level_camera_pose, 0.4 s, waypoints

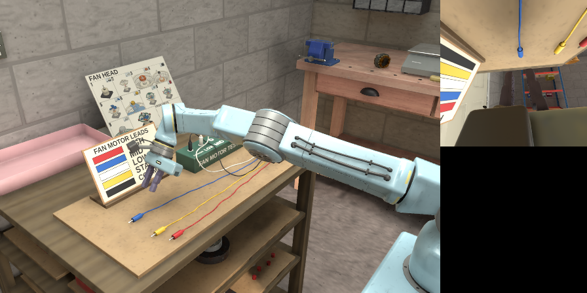R -202 590 949, -39 82 -41, 79 7 -61, 19. Base. Camera 1484, 0 45 89, 100 0 0
R450647487461582459579507439019 B500500500

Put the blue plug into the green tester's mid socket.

R442664477459577451578501437019
